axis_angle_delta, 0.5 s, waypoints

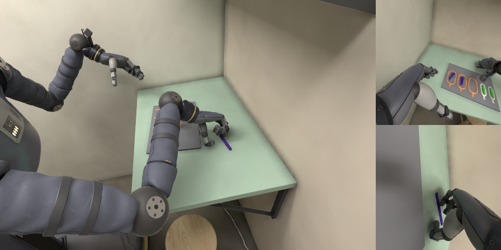R 624 -156 1, 10 -61 -79, 99 15 0, 25, tips 16 19 106, 17 74 108, 6 43 74, -10 40 66, -22 39 60. L 457 231 143, 3 -70 -72, -99 -14 9, 96, tips 15 12 123, 21 -106 124, 4 -106 125, -13 -107 122, -28 -104 102. Base. Camera 324 -533 491, 34 69 -65, 86 -51 -10

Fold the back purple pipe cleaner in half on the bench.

right position: -2.1 1.2 0.7; rotation: -0.16 -0.15 0.98 7.7; gripper: 1.2; thumb: 0.1 1.0 0.0; index: 0.0 -0.5 0.0; middle: 0.0 0.0 0.0; ring: 0.0 0.0 0.0; little: 0.0 0.0 0.0
left position: 0.0 0.0 0.0
base: 0.0 0.0 0.0
